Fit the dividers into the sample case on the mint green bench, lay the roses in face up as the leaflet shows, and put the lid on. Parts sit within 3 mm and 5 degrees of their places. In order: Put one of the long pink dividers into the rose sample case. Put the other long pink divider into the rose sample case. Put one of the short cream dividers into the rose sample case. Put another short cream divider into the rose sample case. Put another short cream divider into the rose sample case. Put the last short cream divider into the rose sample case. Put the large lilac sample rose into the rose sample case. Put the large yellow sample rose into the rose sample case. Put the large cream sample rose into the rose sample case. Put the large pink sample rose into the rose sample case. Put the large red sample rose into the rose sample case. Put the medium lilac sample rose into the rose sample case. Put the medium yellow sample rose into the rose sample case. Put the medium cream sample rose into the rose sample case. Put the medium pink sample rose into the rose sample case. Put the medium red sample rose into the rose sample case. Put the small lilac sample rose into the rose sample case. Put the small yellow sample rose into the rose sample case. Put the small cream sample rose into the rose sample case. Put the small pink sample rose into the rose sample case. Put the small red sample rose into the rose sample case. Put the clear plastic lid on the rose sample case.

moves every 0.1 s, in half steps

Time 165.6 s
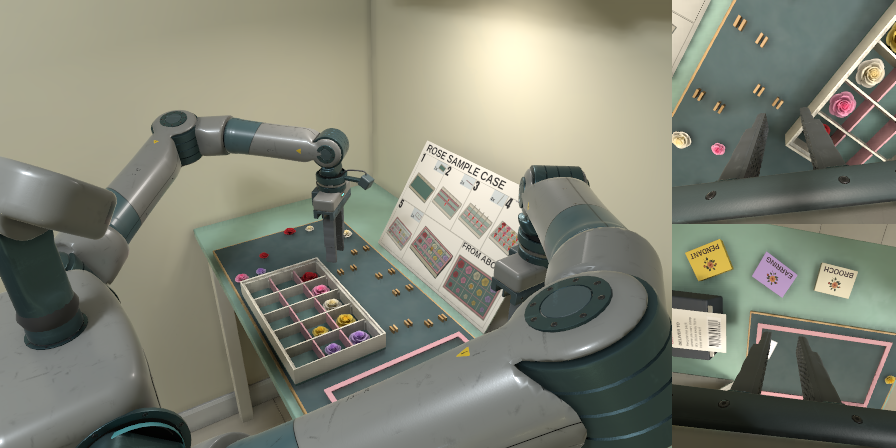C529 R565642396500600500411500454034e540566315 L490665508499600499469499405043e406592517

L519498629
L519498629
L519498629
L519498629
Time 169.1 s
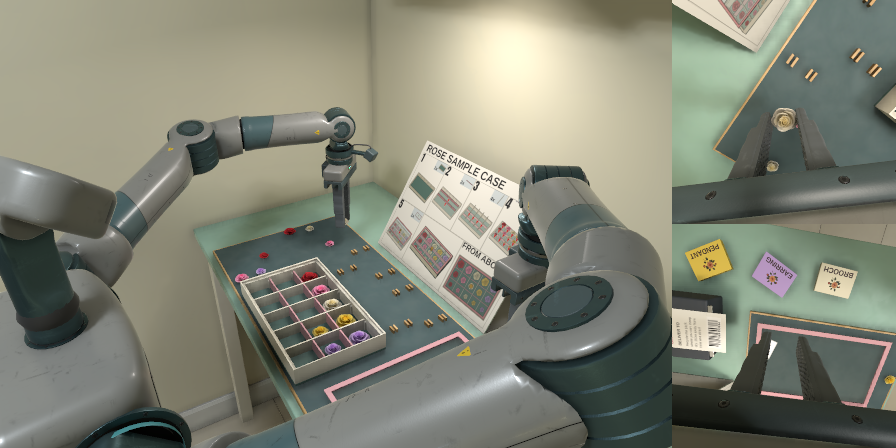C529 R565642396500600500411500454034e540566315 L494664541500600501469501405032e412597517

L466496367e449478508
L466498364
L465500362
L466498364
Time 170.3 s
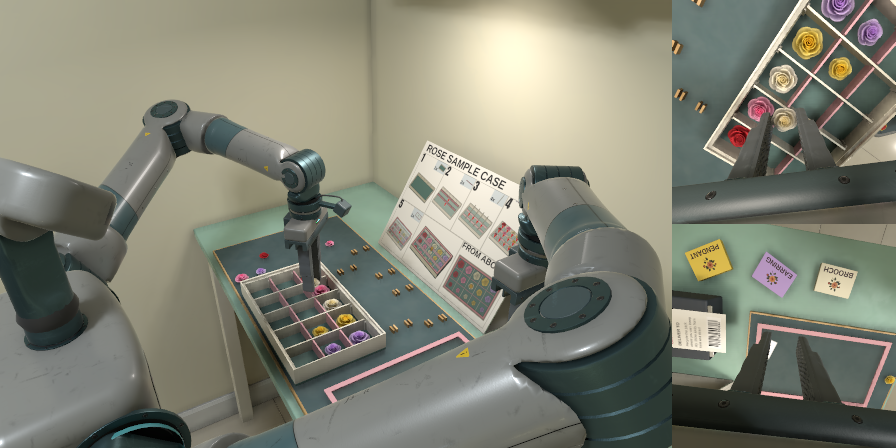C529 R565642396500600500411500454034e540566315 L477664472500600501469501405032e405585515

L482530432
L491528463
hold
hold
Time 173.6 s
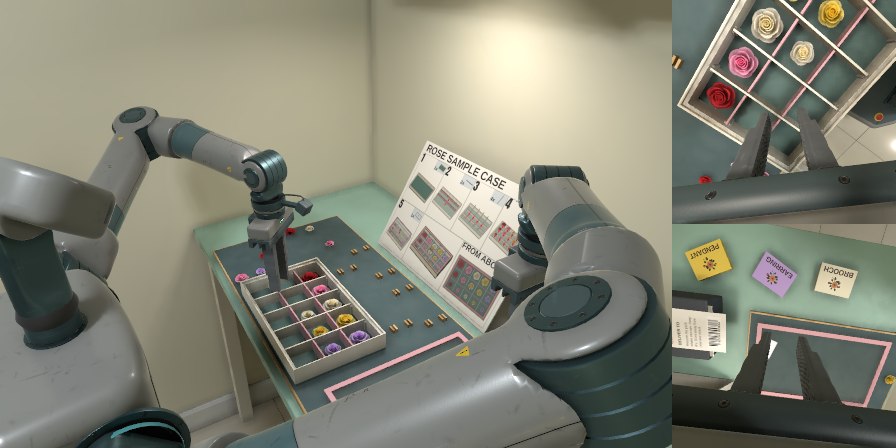C529 R565642396500600500411500454034e540566315 L457665480501600499470500405040e385590520

L398498590
L398500590
L400506590502502502500
L405512585
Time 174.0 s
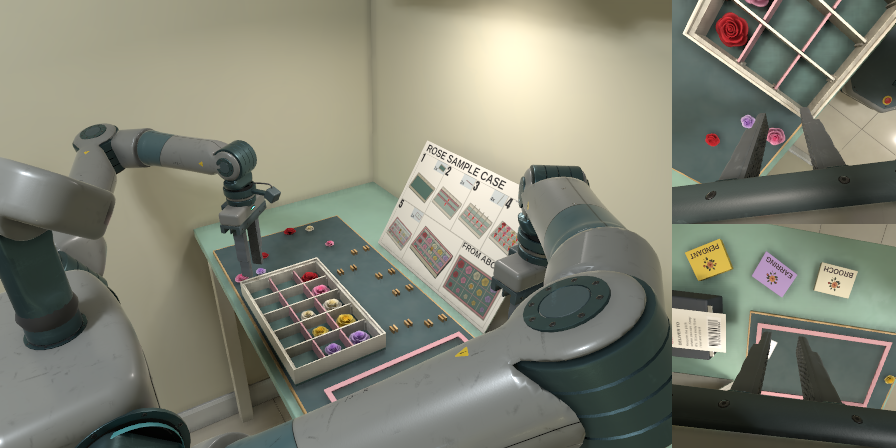C529 R564642396500600500411500454034e540566315 L440666496501600499469500405043e360598520

L430528563
L457538539e456526492
L480532517e488514498
L493516505e500504500
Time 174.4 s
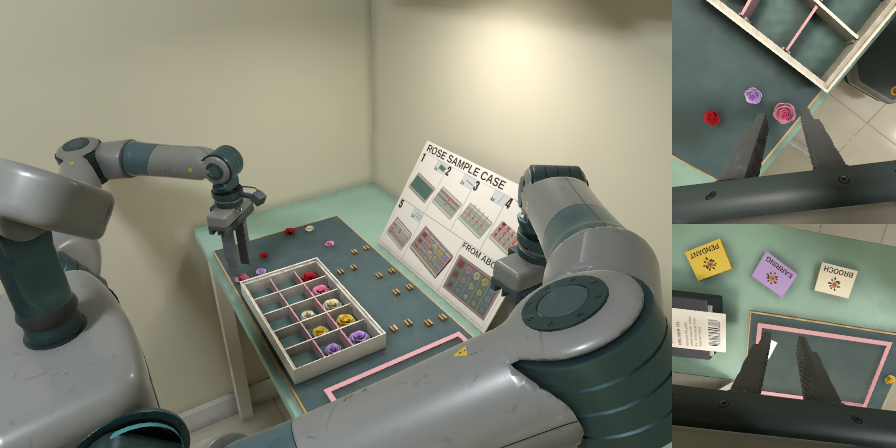C529 R565642396500600500411500454034e540566315 L433671503500600500469500405043e349605519

hold
hold
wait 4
L502498498
hold
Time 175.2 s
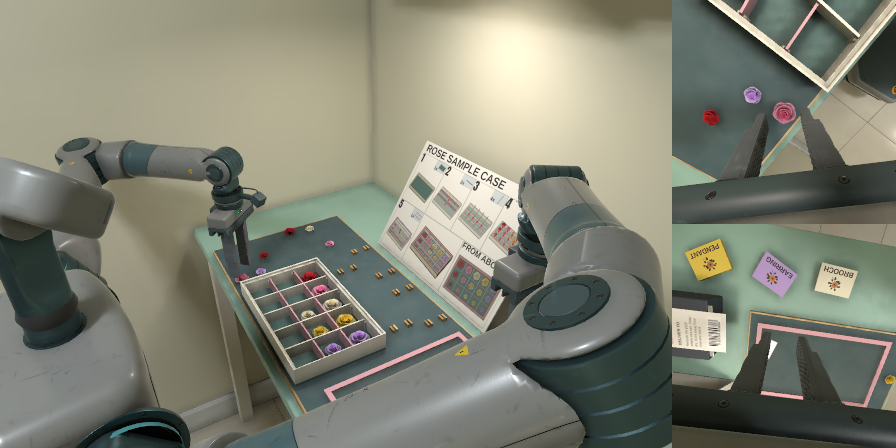C529 R565642396500600500411500454034e540566315 L433672503500600500469500405043e349605519

hold
hold
L497510496
L497522496
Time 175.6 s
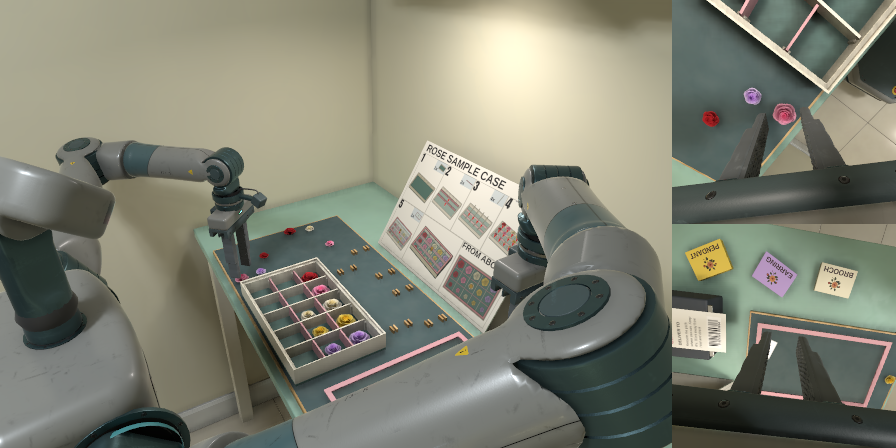C529 R565642396500600500411500454034e540566315 L433673503500600500469500405043e349605519

L497532496
L498530498
L498524498
L498514498
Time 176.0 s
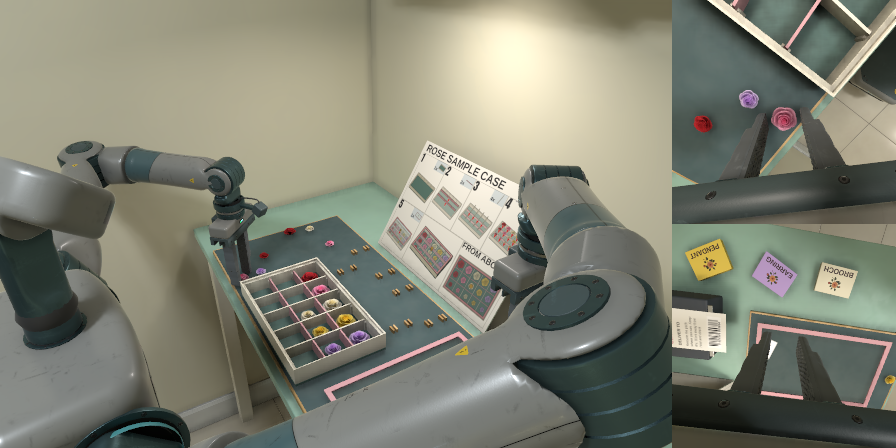C529 R565642396500600500411500454034e540566315 L432678503500600500469500405043e349607519

hold
hold
hold
L500498498500500500484
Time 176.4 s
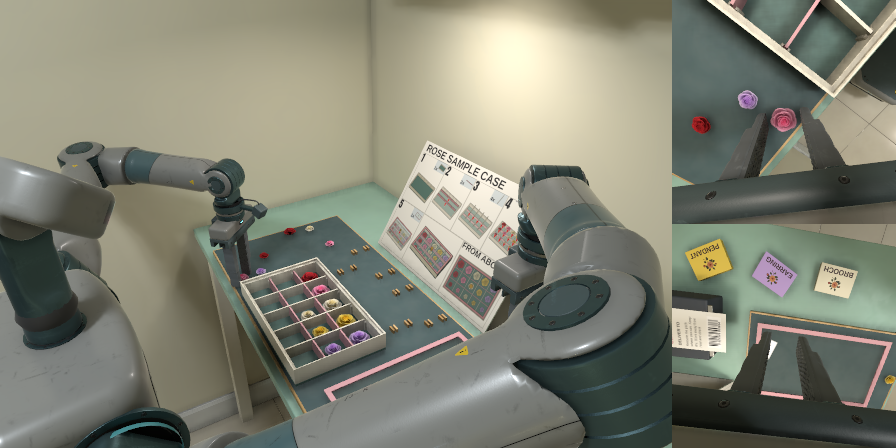C529 R565642396500600500411500454034e540566315 L432679503500600500469500405040e349608519

hold
hold
hold
L500488498500500500492
L500472498
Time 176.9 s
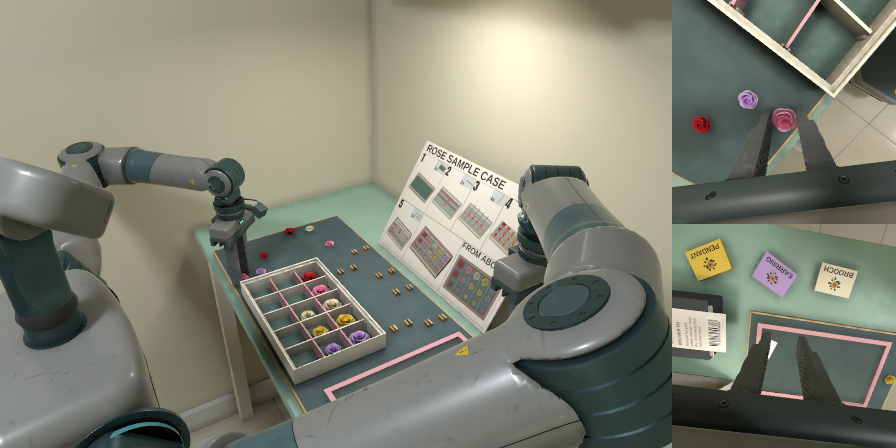C529 R565642396500600500411500454034e540566315 L432678503500600500469500405032e349608519

L500452498
L500438498
L514434486e522466501
L542442468e555450506
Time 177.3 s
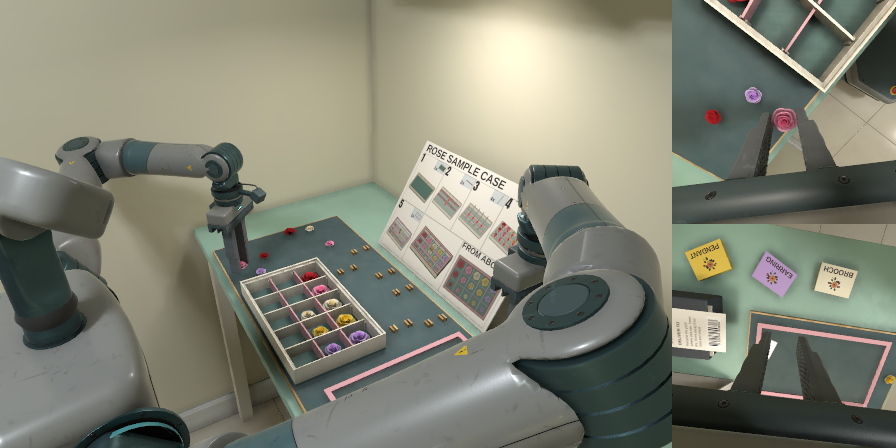C529 R564642396500600500411500454034e540566315 L434668502500600500469500405032e349605519

L569458447
L591476434
L600490427
L602496422e634452501
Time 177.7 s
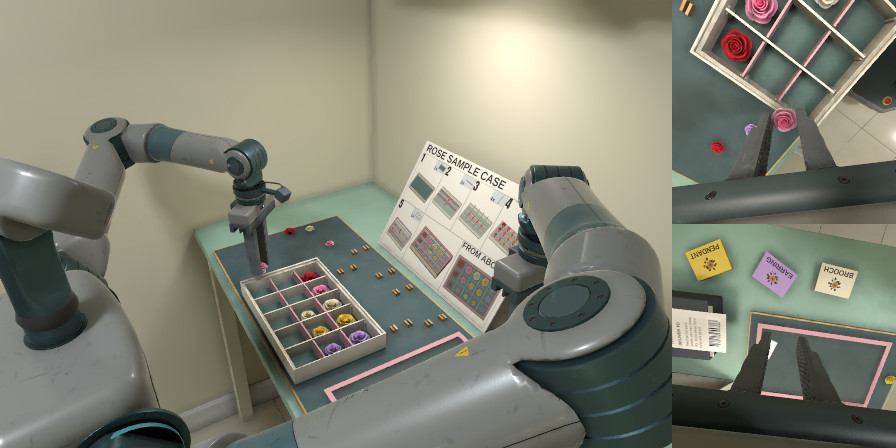C529 R565642396500600500411500454034e540566315 L449664491499600500469500405032e367595521

L602500424e633458495
L600502425e631462487
L583512435
L560526453
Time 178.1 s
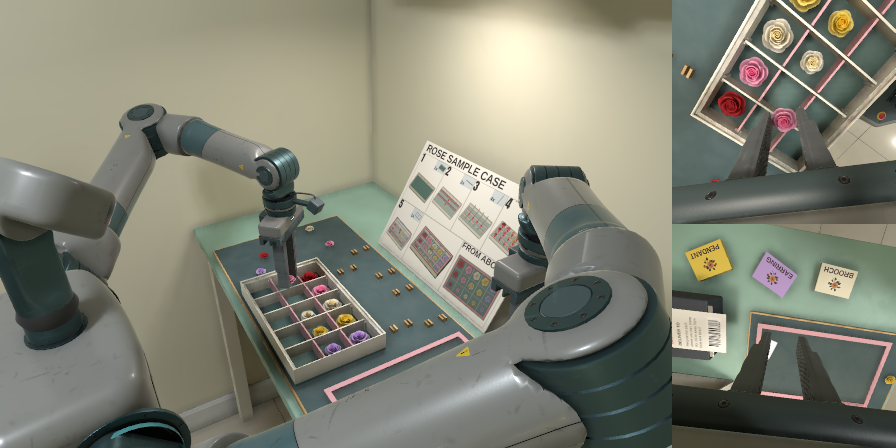C529 R565643396500600500411500454034e540566315 L465666479499600500469500405032e389588519

L533528475
L512518488
hold
L500500498
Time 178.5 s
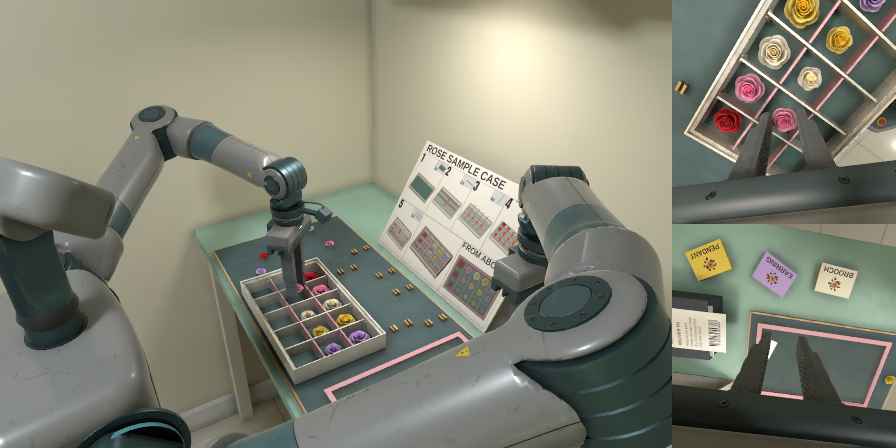C529 R565642396500600500411500454034e540566315 L468669477500600500469500405032e395589518

hold
hold
L498506500
L496514501500498500500
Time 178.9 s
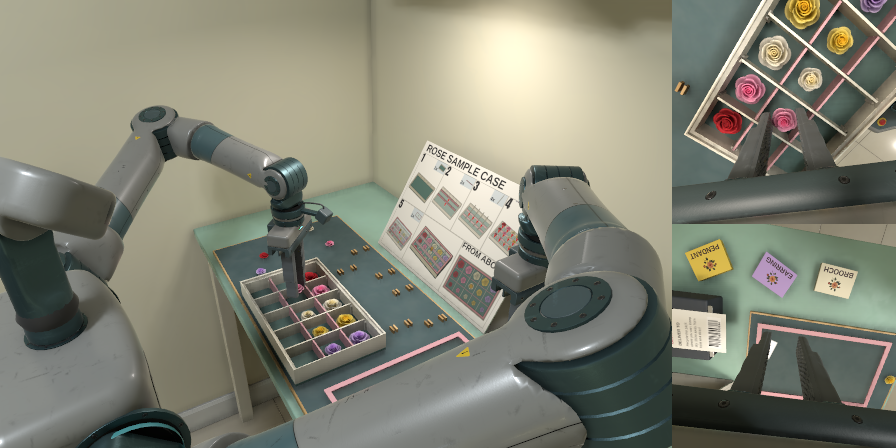C529 R565642396500600500411500454034e540566315 L468669477500600500469500405032e395589518

L496520501
L498520498
L500514498
hold
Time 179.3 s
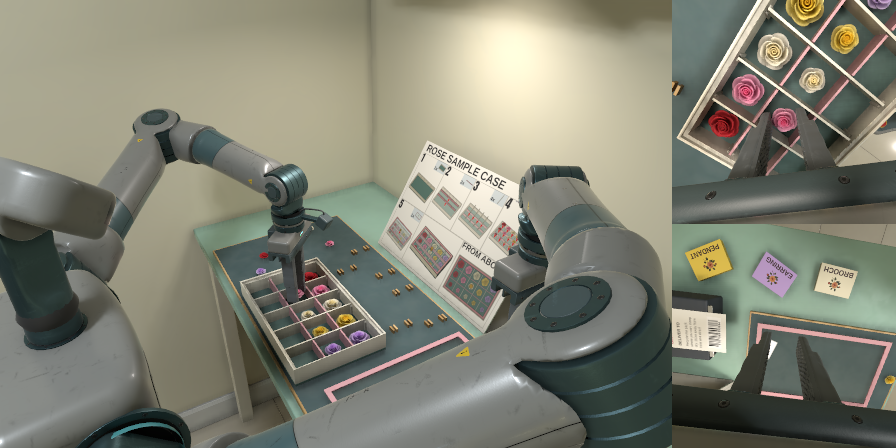C529 R565642396500600500411500454034e540566315 L468673477500600500470500405032e396591519

hold
hold
L498512498
L496524499502502500500
L496526499
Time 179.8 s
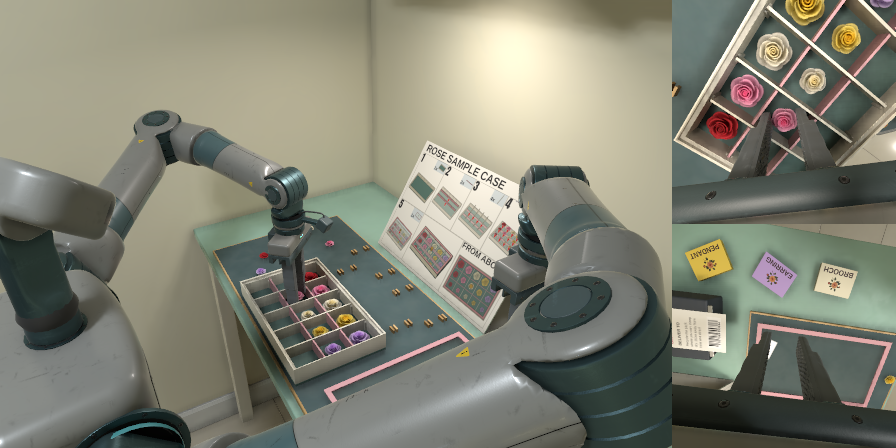C529 R565642396500600500411500454034e540566315 L468675477500600500470500405032e396592519

L498518500
hold
L500502498500500500510
L500500498500500500504
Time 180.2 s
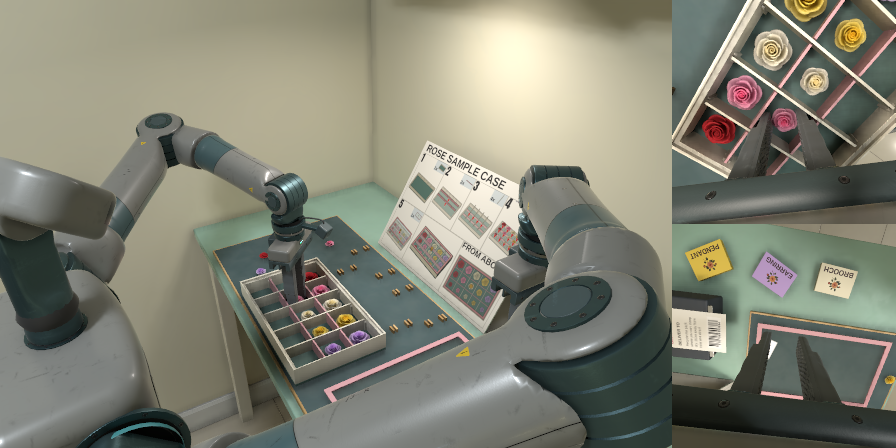C529 R565642396500600500411500454034e540566315 L468677477500600501469500405034e396594520

L500496498
L498486498
L498470498
L498456498e497474492
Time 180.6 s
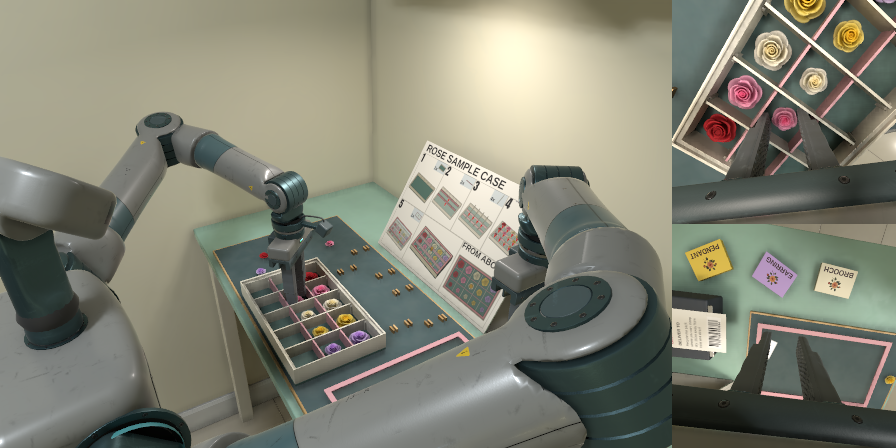C529 R565642396500600500411500454034e540566315 L468676477500600500469500405036e396593519

L499446504
L495446535
L490454568
L483470604
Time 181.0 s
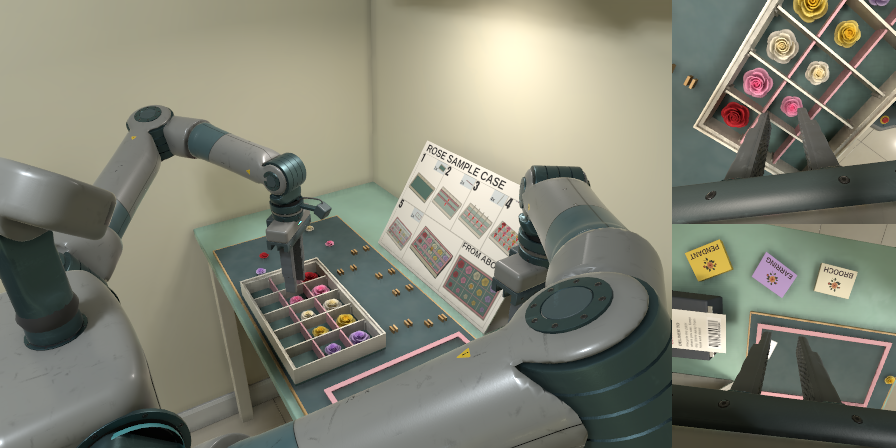C529 R565642396500600500411500454034e540566315 L468667482500600501469501405036e392589519

L480486622
L479496630e445524510
L479498632500500500507e454522507
L481498632e464520505
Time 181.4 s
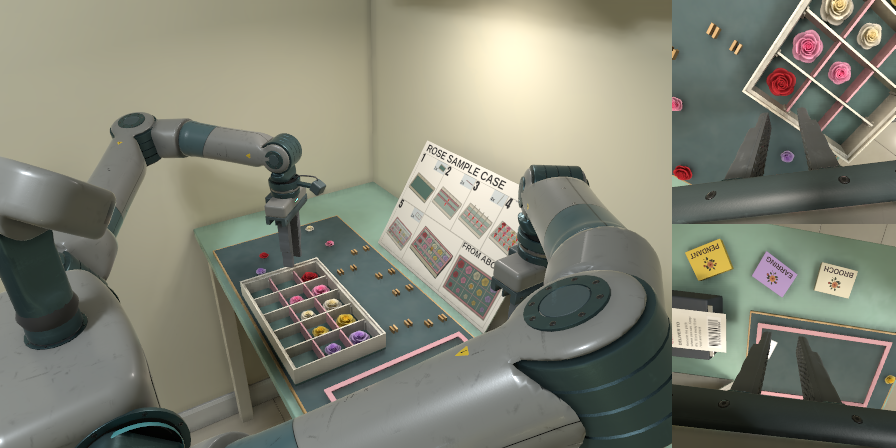C529 R565642396500600500411500454034e540566315 L465665504500600499469499405042e381593521

L479498632e475522506
L479500634e482518505
L479500634e490514503
L481498634
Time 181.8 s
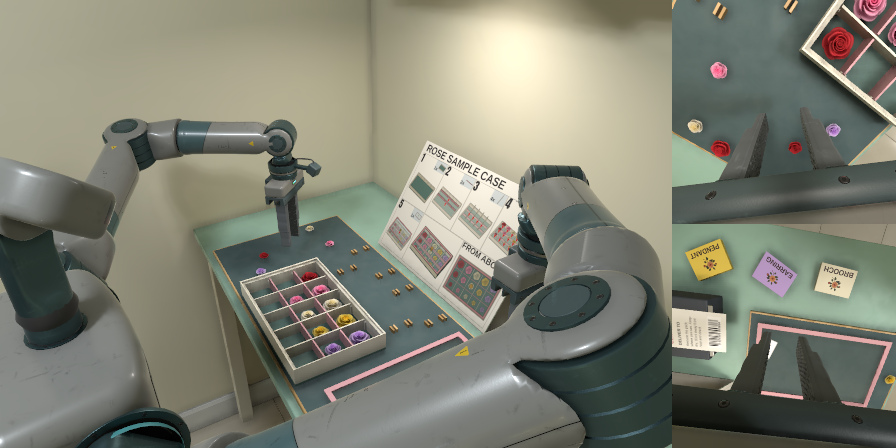C529 R565642396500600500411500454034e540566315 L461665527500600499469499405043e376597522

L481498632
L481504630
L482512622
L487526591
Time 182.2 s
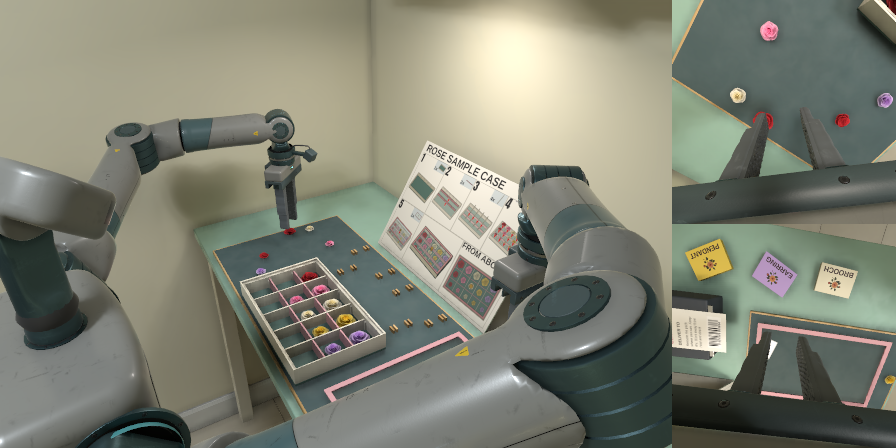C529 R565642396500600500411500454034e540566315 L458666550500600499469499405043e378599522

L492538556
L498532525
hold
hold
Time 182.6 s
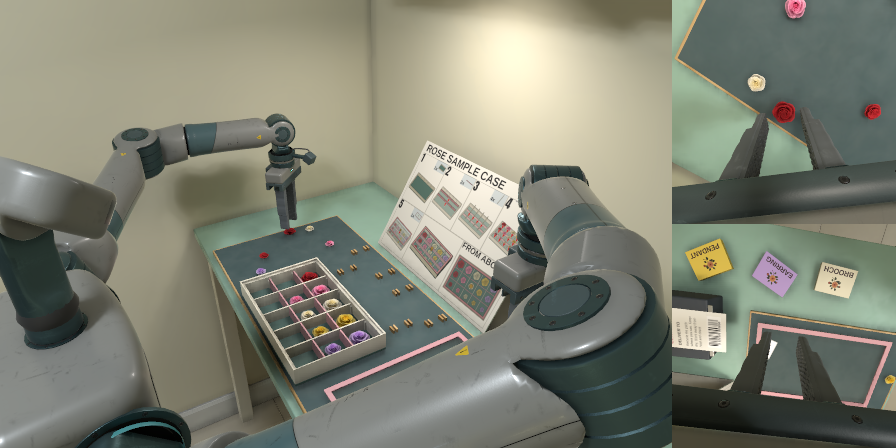C529 R565642397500600500411500454034e540566315 L457672558500600499469499405043e379602523

hold
L499510496
L499524496
L499532496
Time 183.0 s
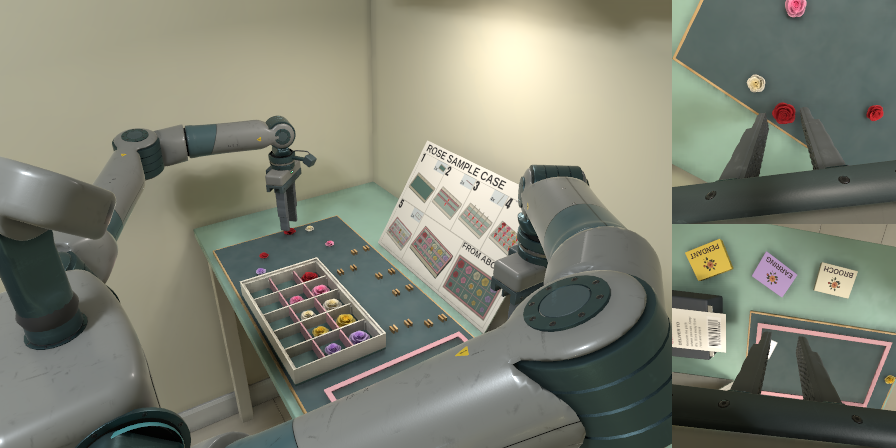C529 R564642396500600500411500454034e540566315 L457673558500600500469500405043e379603523

L499532496
L499522496e508504501
L500512498
L500504498
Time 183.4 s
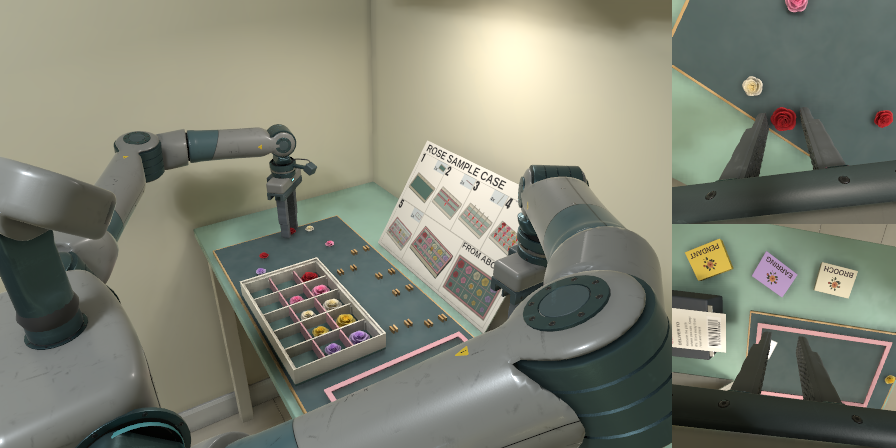C529 R564642396500600500411500454034e540566315 L457679558500600500469500405043e379604523

hold
hold
L500496498500500500484
hold
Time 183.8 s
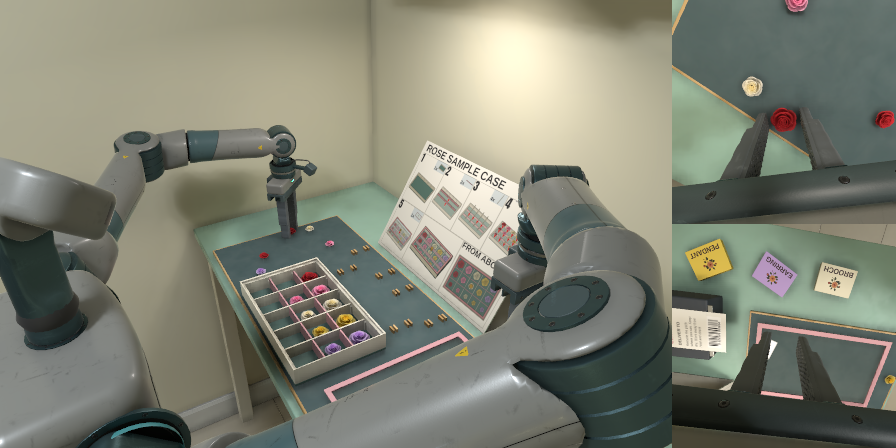C529 R564642396500600500411500454034e540566315 L457679558500600500469500405032e379604523

hold
hold
L500494498500500500493
L499476496500500500504
L499452494
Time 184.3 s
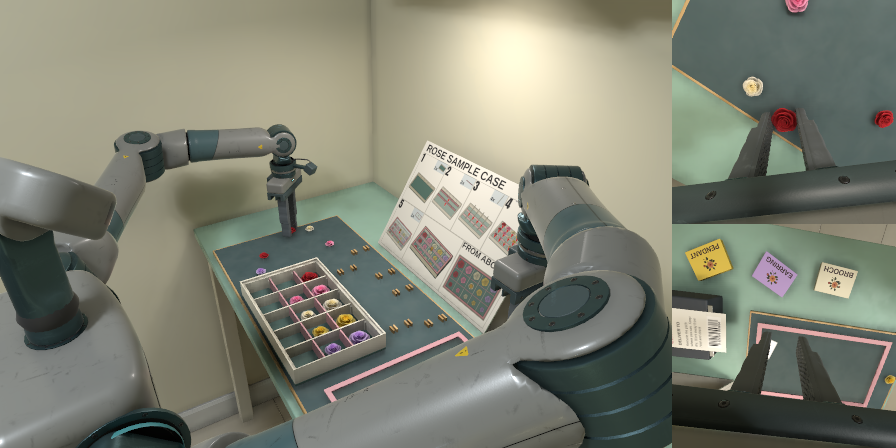C529 R565642397500600500411500454034e540566315 L457678558500600499469500405031e379604523

L499428480
L500418460
L505436422
L506462390
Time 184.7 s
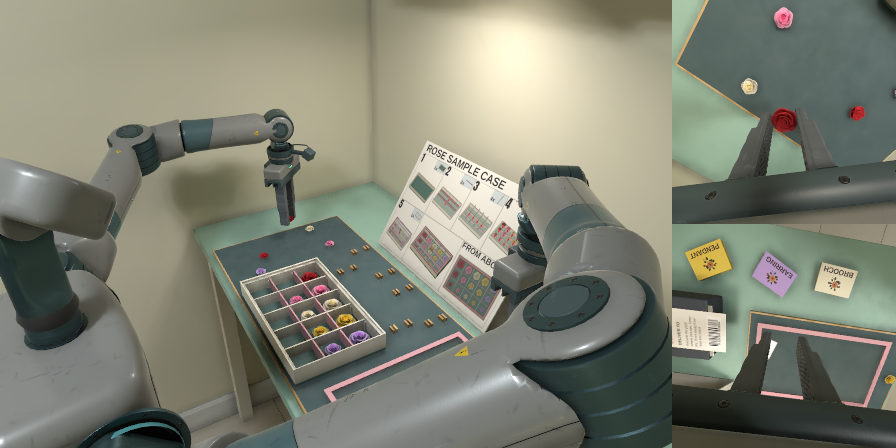C529 R564642396500600500411500454034e540566315 L458666552500600500469500405031e377599522

L507486370e485484496
L506496364e493486497
L508498359e497484496
L507498357
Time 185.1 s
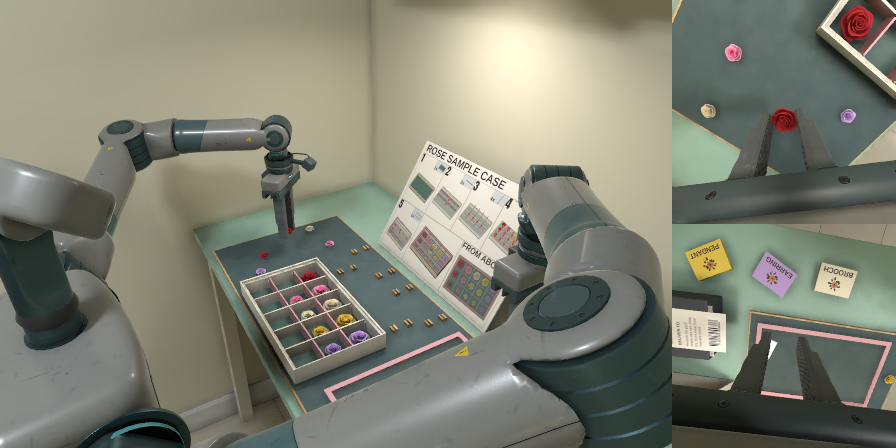C529 R564642396500600500411500454034e540566315 L459664532500600501469501405031e374597522

L509498357498500500500
L508500359
L508502361
L507506368e540480496
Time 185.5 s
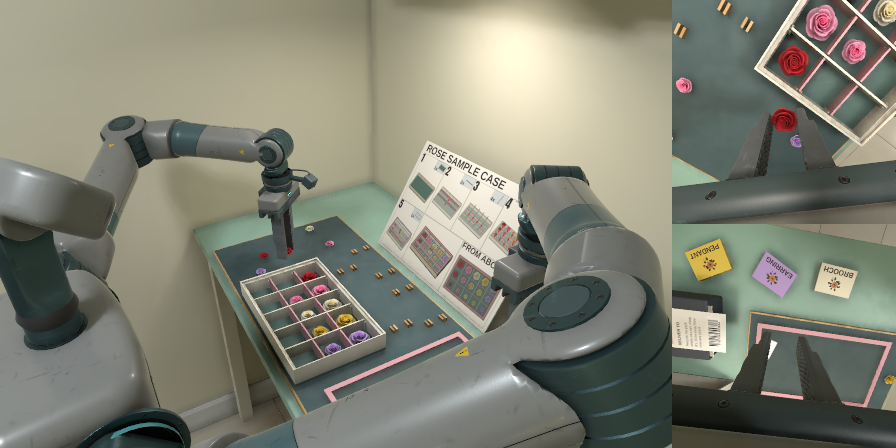C529 R565642396500600500411500454034e540566315 L460664508500600501469501405031e377594521

L507518394
L504528429
L502526461
L500516484
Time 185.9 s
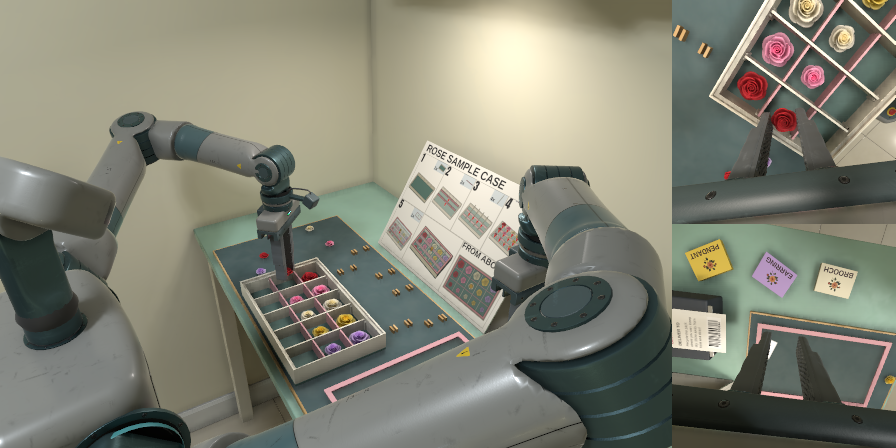C529 R565642396500600500411500454034e540566315 L461668491500600501469500405031e382593521

hold
hold
hold
L500504498
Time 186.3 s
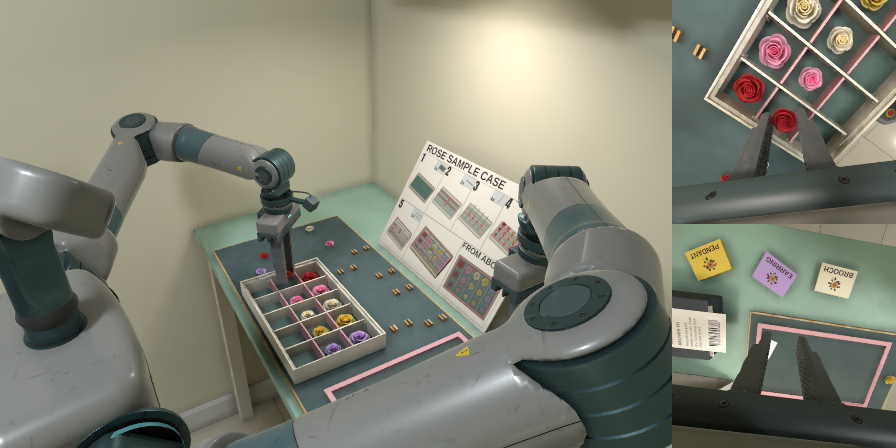C529 R565642396500600500411500454034e540566315 L461669490500600500469500405031e382593521

L500510498500498500500
L498516498
L498518498
L498514498
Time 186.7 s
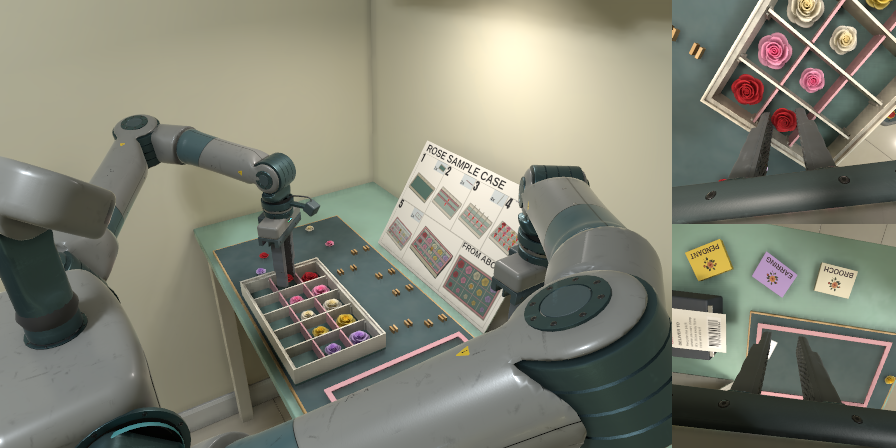C529 R565642396500600500411500454034e540566315 L461672490500600500470500405031e383594521

hold
hold
hold
L498514498502500498500
L497526496502502498500
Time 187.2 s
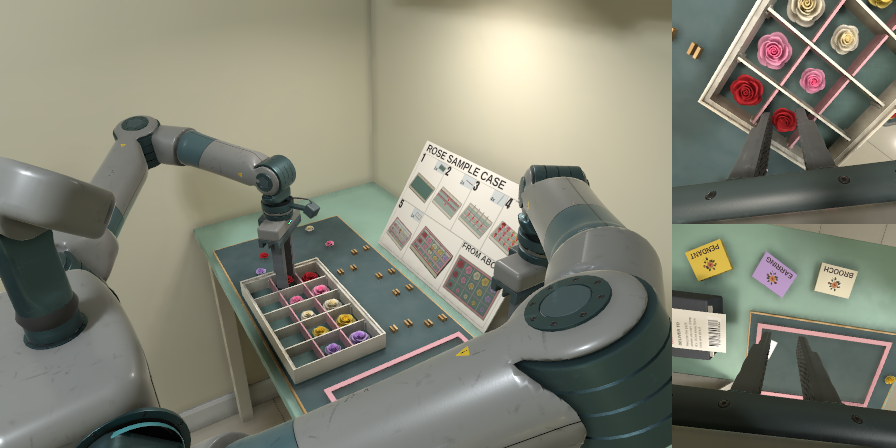C529 R565642396500600500411500454034e540566315 L461673490500600500470500405031e383595521

L497526496
L500516498
hold
L500502498500500500510
